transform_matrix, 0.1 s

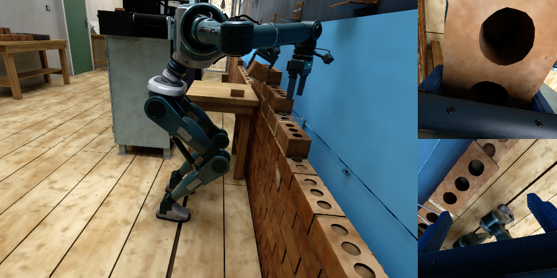R 403 -342 805, -1 0 -100, -54 -84 0, 110. L 314 84 820, -43 0 -90, -90 0 43, 85. Base. Camera 124 -1209 979, -2 92 -40, 100 5 7
right matrix: 0.841 -0.541 -0.005 0.403 -0.541 -0.841 -0.001 -0.342 -0.004 0.004 -1.000 0.805; gripper: 0.110
left matrix: -0.005 -0.902 -0.432 0.314 -1.000 0.003 0.005 0.084 -0.003 0.432 -0.902 0.820; gripper: 0.085
base: 0.000 0.000 0.000

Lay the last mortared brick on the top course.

right matrix: 0.841 -0.541 -0.004 0.402 -0.541 -0.841 -0.001 -0.343 -0.003 0.003 -1.000 0.806
left matrix: -0.002 -0.902 -0.432 0.344 -1.000 -0.001 0.006 0.096 -0.006 0.432 -0.902 0.819; gripper: 0.070
